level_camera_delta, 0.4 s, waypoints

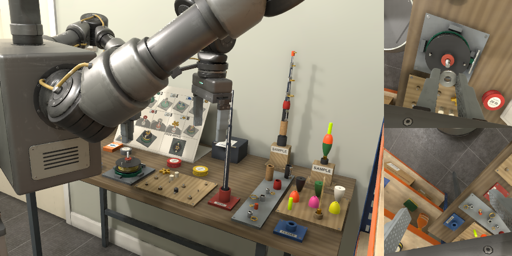R 48 247 763, 0 100 -1, -40 0 92, 110. L -214 429 1168, 1 100 0, 42 0 91, 23. Camera 561, 1 31 95, 100 -4 0

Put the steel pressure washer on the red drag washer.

R500500500500500500500 L500524500500500499477
